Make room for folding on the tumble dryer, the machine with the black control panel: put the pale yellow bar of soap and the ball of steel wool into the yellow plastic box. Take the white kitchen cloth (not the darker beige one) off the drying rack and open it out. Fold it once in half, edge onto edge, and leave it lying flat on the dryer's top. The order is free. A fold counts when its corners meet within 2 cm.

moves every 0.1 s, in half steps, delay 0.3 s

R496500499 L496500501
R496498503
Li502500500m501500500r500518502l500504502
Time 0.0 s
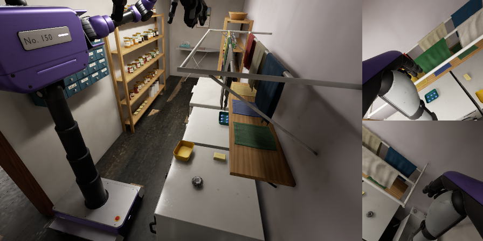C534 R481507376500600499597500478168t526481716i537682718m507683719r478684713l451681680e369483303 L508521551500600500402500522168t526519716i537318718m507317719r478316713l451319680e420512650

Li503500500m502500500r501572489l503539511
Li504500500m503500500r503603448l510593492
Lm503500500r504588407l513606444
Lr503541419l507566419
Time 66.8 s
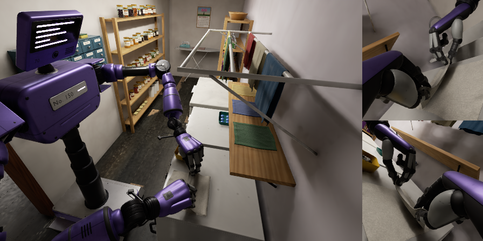C534 R512719381544585528572447545000t527572716i541592719m510591718r482575598l461573589e346680292 L523718427527585455457552573000t528426715i541406719m511408718r482425598l461427589e462607584

R443514517492500511500 L454510510511500508500
R443512517494500511500 L454510510511500506500e502480472
R448514515495500509500 L456512510511500506500e503496480
R454516512495498507500 L459516509e503512490
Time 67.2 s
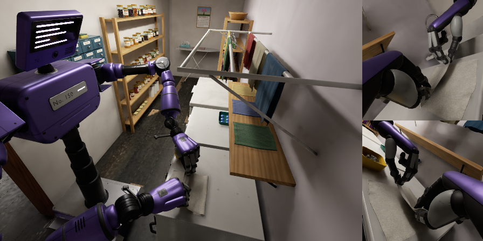C534 R504720383541588525575452545000t527572716i541592719m510591718r482575598l461573589e342681291 L517720428524588459455548575000t528426715i541406719m511408718r482425598l461427589e462601581

R466508510497498504500 L469506506504500503500e503516492
R473510509 L475510509e505520495
R483508504e511500508 L483506504e505522495
hold
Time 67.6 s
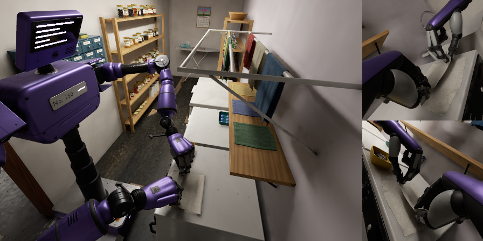C534 R493723386536591521578458547000t527572716i541592719m510591718r482575598l461573589e337683290 L507723431522591464453542578000t528426715i541406719m511408718r482425598l461427589e462596580

R492506503
hold
hold
hold
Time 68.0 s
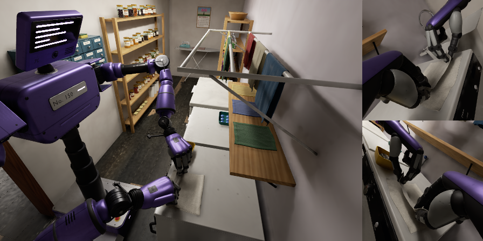C534 R490725387535591521578459547000t527572716i541592719m510591718r482575598l461573589e335683289 L504725432521591465453541578000t528426715i541406719m511408718r482425598l461427589e462597580

hold
L498500502
L500500502
hold
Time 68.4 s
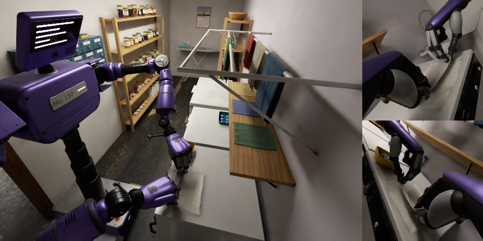C534 R490725387535591521578459547000t527572716i541592719m510591718r482575598l461573589e335683289 L505725432521591465453541578000t528426715i541406719m511408718r482425598l461427589e462597580

hold
hold
hold
R490498501 L494498501500500498500
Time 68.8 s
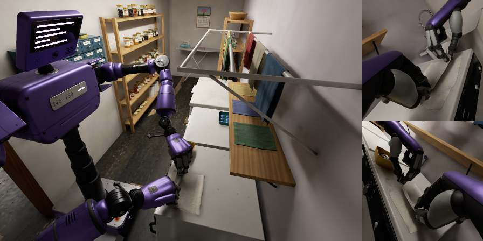C534 R490725387535591521578459547000t527572716i541592719m510591718r482575598l461573589e336683289 L505725432520591465453541578000t528426715i541406719m511408718r482425598l461427589e462597581

R486500502t501517494i498489496l501500500 L490500503t501485495i498509497e504524497
R488500502t501510496i499495497m500497497r500499503l501499503e513502508 Lt500492497i499505498m499503498r500501503l501501503e504526499
R494496501500500500500t500497500i500505500m500507500r500499507l501498506e519508507 Lt499505500i500496499m500494500r500502507l501502504
Rt499488502i500512501m500513501r501494512l502495510 Lt499514502i500490500m500488501r500504515l502504512
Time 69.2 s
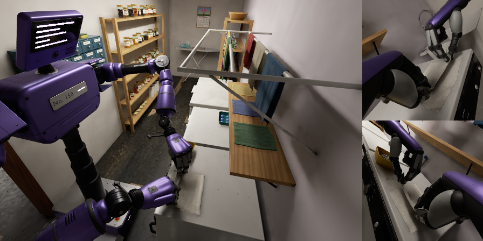C534 R489725387535591521578459547000t527572716i541592719m510591718r482575598l461573589e335683289 L504725432521591465453541578000t528426715i541406719m511408718r482425598l461427589e462597581

Rt498485502i500512500m500513501r500497513l501497511 Lt499516503i500489501m500487502l501502507
Ri500509500r500498509 Lt499512502
Rt500496500i500503500r500501505l501500503 Lt500504500i500498500m500498500r500500504l500500503
Rr500500503l501500502
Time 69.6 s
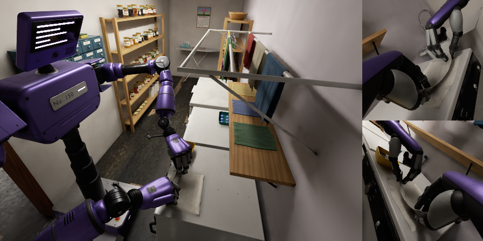C534 R489725386535591521578459547008t527566717i541600719m511600719r483571608l462569597e334683289 L504726432521591465453541578008t527434716i541400718m511400718r482429609l462430598e462599582

Rt500496500i500504500m500504500 L498498500t500503500i500497500m500497500
R494496499t500488500i500512500m500512500 L496494503t500511500i500488500m500489500l501500502
R488494496t500481500i500519500m500519500 L493492509t500519500i500481500m500481500l501501502
R483490492 L488490515t500517500i500484500m500484500
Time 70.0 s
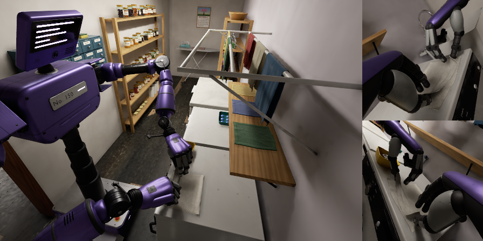C534 R488725387535591521578459547021t526558717i541606719m511606719r483571615l463568603e334683289 L504725432521591465453541578020t527441717i541395719m511395719r482429615l462431602e462598582

R477488489 L483486520
R472480484 L480482526e497512526
R466476481 L480476532e494512533
R464466481 L477466535e491502537
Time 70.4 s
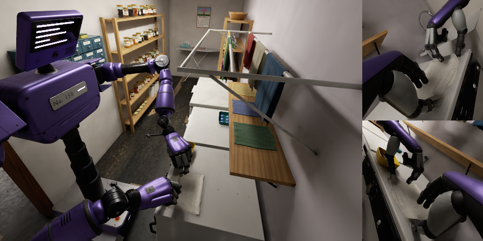C534 R486724385535591521578459547058t526540717i541624719m511624719r483570616l463568604e333682288 L502724434521591465453541578057t526460717i541376719m511376719r482429616l462432604e462597583

R460460483 L475458537e488480533
R462436479 L475438533
R454430482 L469434538
R454414484 L465416534e477448535
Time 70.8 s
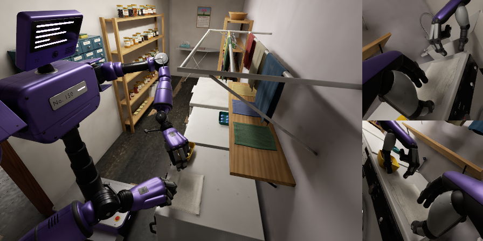C534 R479718381536591521578459547060t526539717i542625719m511625719r483570616l463568604e326677283 L498718441522591465453542578061t526462717i541375719m511375719r482429616l462432604e459596592

R449412489 L461412533e474438531
R452416494 L460416525e475436519
R458430497 L463428519e478448513
R472446498 L474448513e485468510
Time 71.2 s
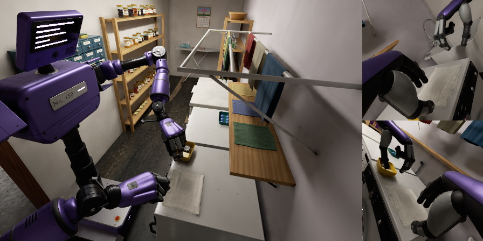C534 R472705378536591521578458547060t526539717i542625719m511625719r483570616l463568604e319668276 L493705448522591464453542577061t526462717i541375719m511375719r482429616l462432604e454586603

R480466501 L481468510e492480499
R490482501 L489484505e501494492
Le506500489
R498498500
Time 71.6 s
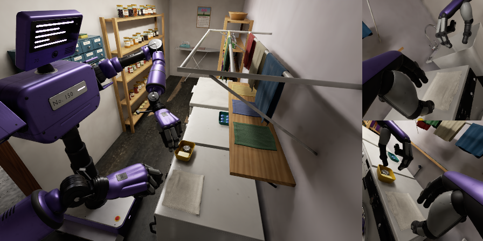C534 R462689377536591521578459547060t526539717i541625719m511625719r483570616l463568604e315658272 L485689453522591465453542578061t526462717i541375719m511375719r482429616l462432604e448575611

hold
hold
hold
L498498500
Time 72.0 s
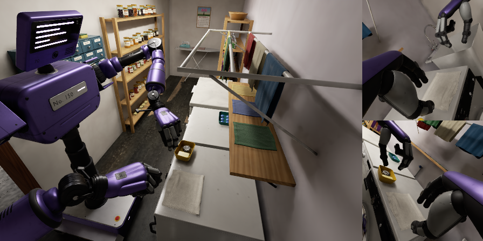C534 R462688377535591521578459547060t526539717i541625719m511625719r483570616l463568604e315657271 L485688453521591465453541578061t526462717i541375719m511375719r482429616l462432604e446572611

hold
hold
hold
hold
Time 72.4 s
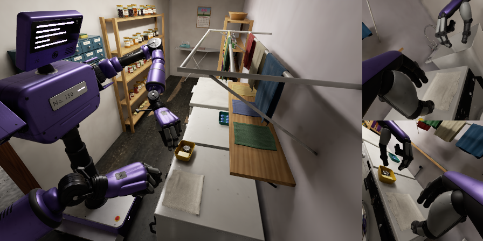C534 R462687377535591521578459547060t526539717i541625719m511625719r483570616l463568604e315657271 L485688453521591465453541578061t526462717i541375719m511375719r482429616l462432604e446572611

hold
hold
hold
hold
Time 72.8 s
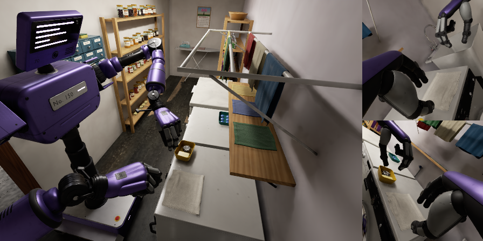C534 R462688377535591521578459547060t526539717i541625719m511625719r483570616l463568604e315657271 L485688453521591465453541578061t526462717i541375719m511375719r482429616l462432604e446572611

hold
hold
hold
hold
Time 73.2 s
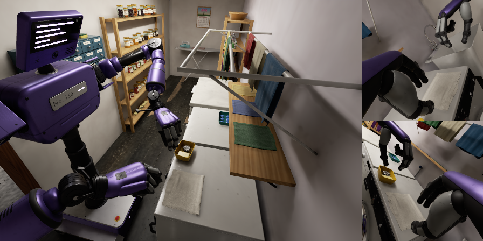C534 R462688377535591521578459547060t526539717i541625719m511625719r483570616l463568604e315657271 L485688453521591465453541578061t526462717i541375719m511375719r482429616l462432604e446572611

done
